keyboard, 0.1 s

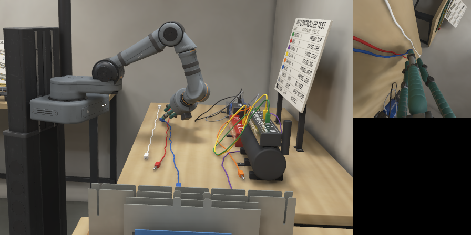R -24 443 1888, -39 50 77, -89 -43 -17, 28. Base. Camera 1347, 1 23 97, 100 -3 0

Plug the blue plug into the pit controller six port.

> a4 f1 w8 e1
